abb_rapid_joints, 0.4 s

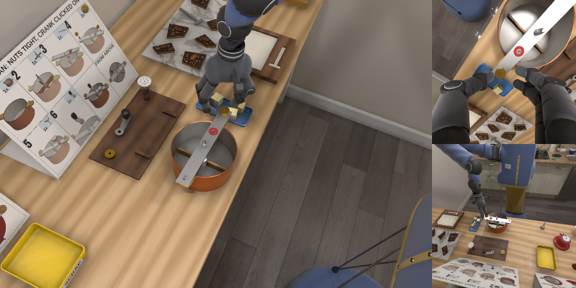R joints 121 29 -118 111 -69 20 127, 714 -114 146, 1 1 -100, 74 67 1, 41, tips 0 -32 176, 15 32 179, -15 31 178. Torso joints 655. Camera 467 454 901, 22 -50 -84, -86 -50 7
MoveAbsJ [121.0,29.1,-117.7,111.2,-69.3,20.3,126.9], vmax, fine, tool0;
g_MoveTo 40.8;
Set_thumb [0.0,-31.9,176.2];
Set_index [15.2,32.3,178.7];
Set_middle [-15.2,30.6,177.9];
Set_torso [655.2];

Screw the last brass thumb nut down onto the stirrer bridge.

MoveAbsJ [121.0,25.6,-117.0,109.0,-65.9,14.4,105.7], vmax, fine, tool0;
g_MoveTo 40.2;
Set_thumb [0.0,-32.0,176.2];
Set_index [15.2,31.6,178.7];
Set_middle [-15.2,31.2,178.0];
